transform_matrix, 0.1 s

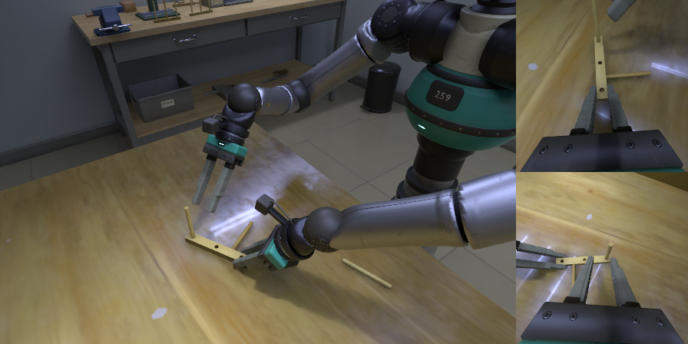R 542 -175 97, 62 24 -75, 36 -93 0, 31. L 519 -66 16, 35 -61 -71, -87 -50 0, 19. Camera 695 302 551, -41 -68 -61, -84 54 -3
right matrix: 0.697 0.362 0.618 0.542 0.270 -0.932 0.242 -0.175 0.664 -0.002 -0.748 0.097; gripper: 0.031
left matrix: 0.356 -0.866 0.350 0.519 -0.616 -0.499 -0.609 -0.066 0.702 0.001 -0.712 0.016; gripper: 0.019

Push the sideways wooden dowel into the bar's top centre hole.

right matrix: 0.674 0.434 0.597 0.498 0.324 -0.901 0.290 -0.157 0.664 -0.002 -0.748 0.080; gripper: 0.034
left matrix: 0.357 -0.866 0.349 0.519 -0.618 -0.499 -0.608 -0.066 0.701 0.001 -0.713 0.016; gripper: 0.000
